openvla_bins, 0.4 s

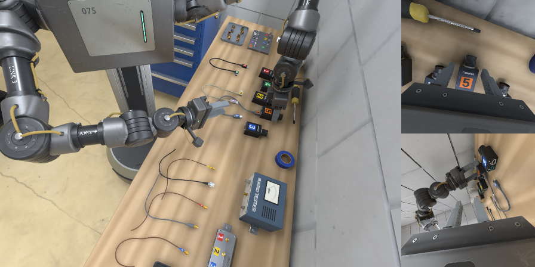R 74 -86 651, 86 -27 43, -25 51 82, 28. L 297 -86 784, 11 59 80, -26 79 -55, 62. Camera 609, 11 -54 -83

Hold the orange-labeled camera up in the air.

128 128 128 128 128 128 66 129 131 132 128 128 128 145
